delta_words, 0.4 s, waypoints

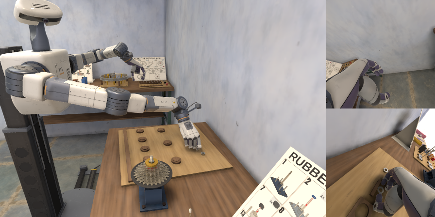R 150 521 810, 11 99 5, 37 1 -93, 15, tips 17 26 106, 17 68 107, 6 44 74, -10 40 66, -21 39 59. L -171 289 1314, 1 100 -1, -81 1 -58, 55, tips 15 -12 124, 24 -82 125, 7 -82 125, -10 -40 66, -21 -39 59. Base. Camera 526, 0 36 93, 100 0 0

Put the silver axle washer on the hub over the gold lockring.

R down 1 tipaway 0 close 7t501506499i501495499m500500497r500500497l500500497 L right 0 open 1t500500500i500500500m500500500r500500500l500499500 B500500500
